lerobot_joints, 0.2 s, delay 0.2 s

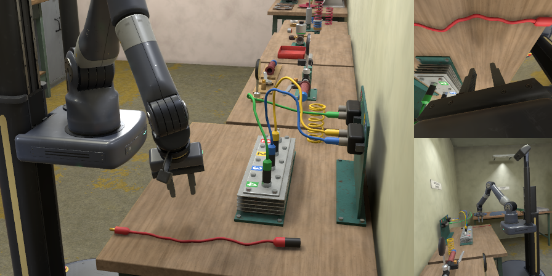R joints 49 49 83 17 66 15, 383 -275 90, 1 39 -92, -95 -27 -13, 34. Torso joints 492. Base. Camera 673 -1360 659, -20 91 -37, 98 21 0
{"j1.pos": 48.6, "j2.pos": 49.3, "j3.pos": 83.4, "j4.pos": 17.3, "j5.pos": 65.6, "j6.pos": 14.5, "grip.pos": 31, "t1.pos": 492.1, "forward.pos": 0.0, "left.pos": 0.0, "turn_left.pos": 0.0}

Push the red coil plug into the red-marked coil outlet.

{"j1.pos": 48.8, "j2.pos": 49.2, "j3.pos": 83.9, "j4.pos": 12.1, "j5.pos": 64.9, "j6.pos": 33.7, "grip.pos": 31, "t1.pos": 492.0, "forward.pos": -0.1, "left.pos": 0.0, "turn_left.pos": 0.0}
